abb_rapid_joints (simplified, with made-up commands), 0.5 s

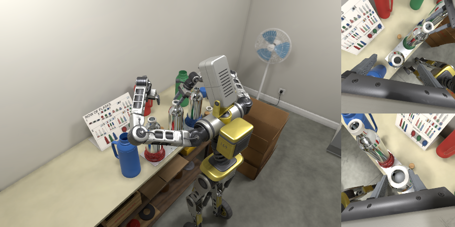R joints 97 37 -82 110 -84 65 6, 436 -6 1146, 21 53 -82, 93 -36 0, 56. L joints 138 64 -103 104 -59 89 -5, 405 245 1279, 27 -32 -91, -77 -64 0, 110. Torso joints 480. Base. Camera -528 838 2106, 59 -49 -64, -63 -77 0
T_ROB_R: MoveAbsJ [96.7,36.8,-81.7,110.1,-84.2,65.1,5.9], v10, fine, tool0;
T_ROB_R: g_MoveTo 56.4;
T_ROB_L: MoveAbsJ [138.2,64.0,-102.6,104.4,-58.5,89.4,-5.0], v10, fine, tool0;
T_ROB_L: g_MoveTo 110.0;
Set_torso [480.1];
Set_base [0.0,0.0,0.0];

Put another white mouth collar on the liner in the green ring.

T_ROB_R: MoveAbsJ [96.4,36.8,-81.9,110.2,-84.6,64.8,6.0], v10, fine, tool0;
T_ROB_R: g_MoveTo 77.4;
